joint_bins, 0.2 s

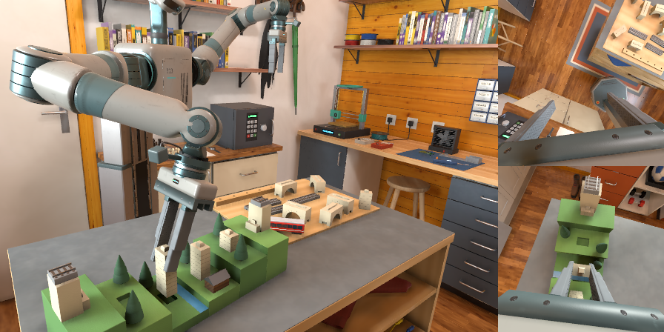R joints 96 74 -110 89 -103 89 -49, 499 -666 105, -14 -30 -94, -90 43 0, 35. L joints -5 124 29 119 -50 92 -140, 388 400 435, 0 0 -100, 0 -100 0, 128. Torso joints 782. Base. Camera 835 -1153 470, -32 90 -29, 94 35 4

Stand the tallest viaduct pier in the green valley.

127 128 127 129 125 126 128 0 128 128 128 128 128 128 128 255 128 128 128 128
